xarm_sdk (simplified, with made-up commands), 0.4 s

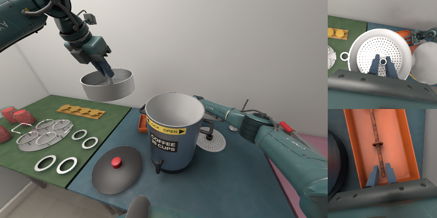R 640 -202 21, 18 40 -90, 98 -15 14, 21. L 558 115 404, 39 -23 -89, -50 -87 0, 18. Base. Head -10 36. Camera 115 -15 544, 79 -14 -59, -17 -98 0
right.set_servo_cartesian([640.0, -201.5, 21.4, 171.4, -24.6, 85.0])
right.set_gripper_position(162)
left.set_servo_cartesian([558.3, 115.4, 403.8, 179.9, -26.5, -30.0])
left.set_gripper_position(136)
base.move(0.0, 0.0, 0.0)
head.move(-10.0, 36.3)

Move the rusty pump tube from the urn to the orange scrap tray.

right.set_servo_cartesian([639.2, -201.6, 25.0, 171.5, -24.5, 85.0])
right.set_gripper_position(163)
left.set_servo_cartesian([558.2, 115.3, 404.1, 179.9, -26.5, -30.0])
left.set_gripper_position(3)
base.move(-0.1, 0.0, 0.0)
head.move(-10.0, 36.2)
